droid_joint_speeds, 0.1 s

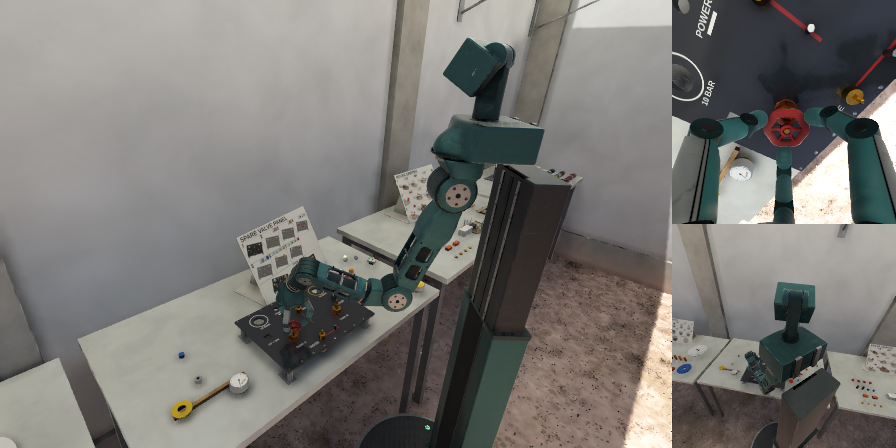R joints -1 13 99 -27 -82 -139, 497 -44 121, 0 0 -100, -73 69 0, 48, tips 0 -29 152, 30 17 152, -28 16 152. Torso joints 796. Base. Camera 395 870 899, -2 -91 -42, -100 1 4

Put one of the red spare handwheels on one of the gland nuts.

[0.00, -0.02, -0.08, -0.01, 0.09, 0.05, 0.78, 0.000, 0.000, 0.000, 0.000, 0.000, 0.000, 0.000, 0.000, 0.000, 0.000, 0.000, 0.000, 0.00]
